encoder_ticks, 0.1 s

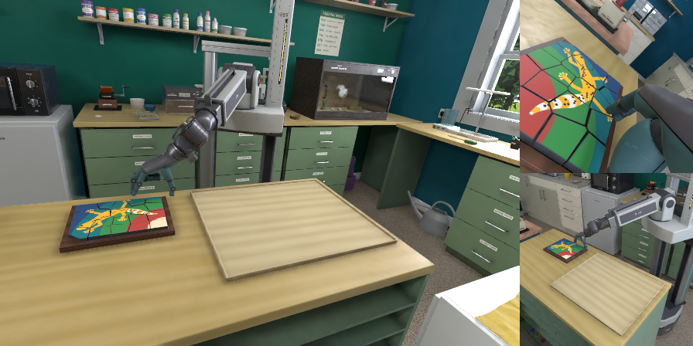R joints 10 73 26 -45 -55 77, 596 -197 53, 5 -11 -99, 40 -91 12, 93, tips 15 -10 122, 24 103 119, 7 105 123, -9 31 78, -19 33 70. Torso joints 703. Base. Camera 1405 136 490, -92 0 -38, -4 100 9
2158,2883,26,1538,1425,2927,93,15,-10,122,24,103,119,7,105,123,-9,31,78,-19,33,70,703,0,0,2048

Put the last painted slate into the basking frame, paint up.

2167,2932,22,1597,1384,2858,93,15,-10,122,24,103,119,6,104,123,-9,31,77,-18,33,71,703,0,0,2048
